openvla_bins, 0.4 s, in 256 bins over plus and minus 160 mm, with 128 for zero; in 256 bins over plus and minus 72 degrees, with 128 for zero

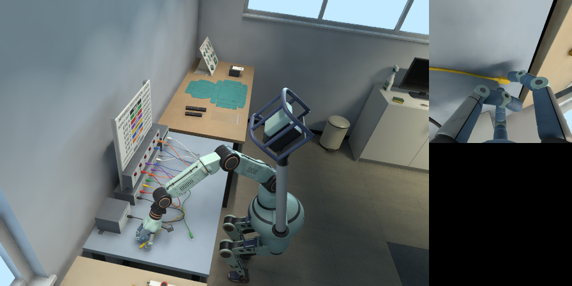R -329 470 1335, -37 89 27, -54 3 -84, 32, tips 0 27 107, 20 11 147, -19 11 146. Base. Camera 1236, 10 -79 -61

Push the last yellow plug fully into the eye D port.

126 135 133 128 128 128 57 128 128 128 128 128 128 128 128 128 128 128 128
